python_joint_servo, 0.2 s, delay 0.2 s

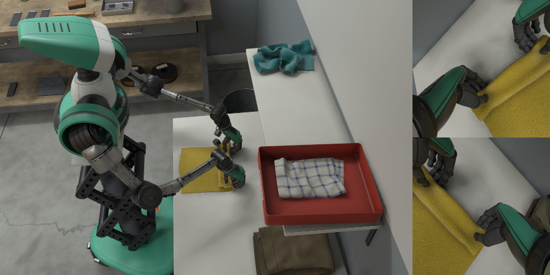R joints 30 22 -44 79 29 -66 26, 492 -100 802, -28 3 -96, 95 19 -27, 18, tips 15 29 125, 21 63 126, 4 61 126, -12 63 121, -28 64 109. L joints 31 15 -41 73 27 -66 22, 503 68 803, -28 -4 -96, -94 23 27, 16, tips 16 -31 125, 21 -62 126, 4 -62 126, -12 -60 122, -28 -63 110. Torso joints 366. Base. Camera 393 -1133 2241, 1 67 -74, 100 -7 -6
right.servo_j([0.522, 0.378, -0.766, 1.374, 0.511, -1.152, 0.460])
right.gripper.move(0.018)
right.move_thumb(0.015, 0.029, 0.125)
right.move_index(0.021, 0.063, 0.126)
right.move_middle(0.004, 0.061, 0.126)
right.move_ring(-0.012, 0.063, 0.121)
right.move_little(-0.028, 0.064, 0.109)
left.servo_j([0.544, 0.260, -0.723, 1.276, 0.472, -1.156, 0.388])
left.gripper.move(0.016)
left.move_thumb(0.016, -0.031, 0.125)
left.move_index(0.021, -0.062, 0.126)
left.move_middle(0.004, -0.062, 0.126)
left.move_ring(-0.012, -0.060, 0.122)
left.move_little(-0.028, -0.063, 0.110)
torso.move(0.366)
base.move(0.000, 0.000, 0.000)

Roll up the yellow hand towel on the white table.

right.servo_j([0.364, 0.469, -0.747, 1.572, 0.323, -0.963, 0.587])
right.gripper.move(0.000)
right.move_thumb(0.015, 0.033, 0.124)
right.move_index(0.021, 0.052, 0.126)
right.move_middle(0.004, 0.052, 0.125)
right.move_ring(-0.012, 0.057, 0.121)
right.move_little(-0.028, 0.056, 0.109)
left.servo_j([0.387, 0.351, -0.712, 1.488, 0.310, -0.978, 0.501])
left.gripper.move(0.000)
left.move_thumb(0.015, -0.040, 0.124)
left.move_index(0.021, -0.051, 0.126)
left.move_middle(0.004, -0.053, 0.125)
left.move_ring(-0.013, -0.051, 0.121)
left.move_little(-0.028, -0.053, 0.110)
